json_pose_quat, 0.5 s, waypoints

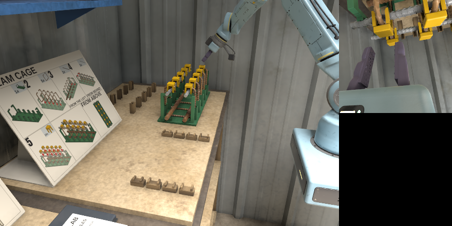R 551 -394 195, 58 1 -82, 1 100 2, 34. Base. Camera 376 880 468, 24 -89 -39, -97 -26 0
{"arm": {"position": [0.551, -0.394, 0.195], "rotation": [0.302, 0.008, 0.953, 0.006], "gripper": 0.034}, "base": [0.000, 0.000, 0.000]}

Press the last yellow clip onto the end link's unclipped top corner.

{"arm": {"position": [0.486, -0.393, 0.253], "rotation": [0.301, 0.008, 0.953, 0.008], "gripper": 0.072}}
